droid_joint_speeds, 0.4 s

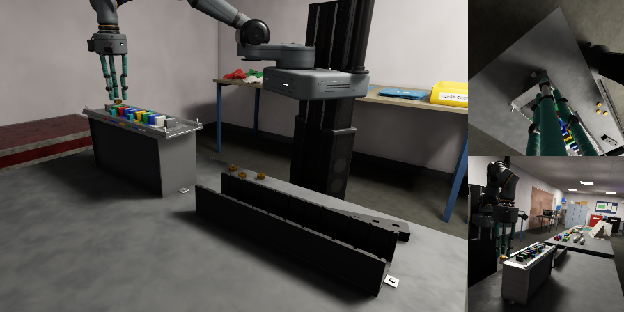R joints 27 -16 51 61 -23 80 19, 665 -163 223, -1 0 -100, -79 -61 1, 32. Torso joints 806. Base. Camera 679 959 408, -35 -86 -36, -93 37 2

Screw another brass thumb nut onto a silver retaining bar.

[-0.03, 0.04, -0.06, -0.08, -0.06, 0.17, -0.08, 0.75, 0.000, 0.000, 0.000, 0.000]
